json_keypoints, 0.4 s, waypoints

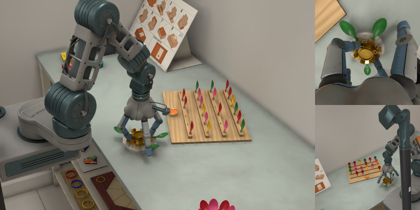R 384 -59 50, 2 8 -100, -98 19 -1, 58, tips 0 -38 156, 103 0 153, 0 39 157, -100 0 155. Base. Camera -285 -1374 1085, 42 74 -53, 88 -48 1
{"arm": {"points": [381.4, -68.8, 169.4, 422.3, -66.3, 50.1, 345.4, -51.8, 49.7], "thumb": [0.0, -38.2, 156.4], "index": [103.4, 0.0, 153.0], "middle": [0.0, 39.0, 157.1], "ring": [-99.9, 0.0, 154.9]}, "base": [0.0, 0.0, 0.000]}

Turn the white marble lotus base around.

{"arm": {"points": [382.1, -69.1, 170.3, 427.8, -66.5, 50.6, 339.3, -51.3, 50.9], "thumb": [0.0, -46.1, 157.0], "index": [108.3, 0.0, 150.0], "middle": [0.0, 47.1, 157.4], "ring": [-106.3, 0.0, 151.4]}, "base": [-0.1, 0.0, 0.000]}
